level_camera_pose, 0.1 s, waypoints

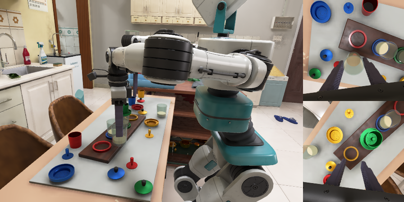R -102 286 921, 0 100 -2, -93 -1 -37, 47. L -105 325 624, 1 100 0, -20 0 98, 58. Base. Camera 439, 1 32 95, 100 -4 0
R475571480500600498407499463047 L474581406501600500480500598058 B500500500

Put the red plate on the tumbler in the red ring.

R478577498501600498407500463090 L462581408500600500480500598053
